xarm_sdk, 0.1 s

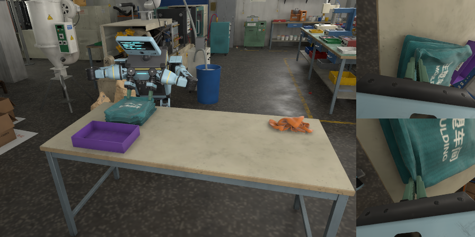R 432 -109 88, 47 -8 -88, 86 -16 48, 6. L 463 73 88, 46 -9 -88, 87 -16 47, 6. Base. Camera 2298 472 788, -90 -9 -43, -9 100 -3
right.set_servo_cartesian([431.9, -108.5, 88.4, 151.3, -0.3, 79.4])
right.set_gripper_position(49)
left.set_servo_cartesian([463.3, 72.7, 88.2, 151.7, 0.4, 79.4])
left.set_gripper_position(49)
base.move(0.0, 0.0, 0.0)

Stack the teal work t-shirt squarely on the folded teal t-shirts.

right.set_servo_cartesian([430.1, -107.8, 84.9, 151.6, -0.3, 79.5])
right.set_gripper_position(36)
left.set_servo_cartesian([461.0, 73.2, 84.0, 152.1, 0.4, 79.4])
left.set_gripper_position(31)
base.move(0.0, 0.1, 0.0)
